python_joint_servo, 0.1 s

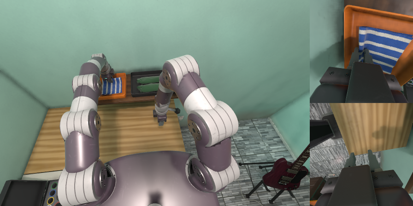R joints -19 34 34 100 1 12 -72, 386 -79 1082, 0 0 -100, 100 0 0, 40. L joints 4 69 11 34 1 49 -95, 696 233 1157, 28 1 -96, -96 0 -28, 18. Torso joints 980. Base. Head -6 56. Camera 15 -6 1844, 55 -6 -83, -10 -100 0
right.servo_j([-0.324, 0.588, 0.593, 1.742, 0.012, 0.215, -1.257])
right.gripper.move(0.040)
left.servo_j([0.073, 1.207, 0.188, 0.602, 0.018, 0.858, -1.653])
left.gripper.move(0.018)
torso.move(0.980)
base.move(0.000, 0.000, 0.000)
head.move(-0.099, 0.980)

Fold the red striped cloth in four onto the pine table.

left.servo_j([0.072, 1.237, 0.165, 0.575, 0.017, 0.877, -1.652])
head.move(-0.097, 0.979)
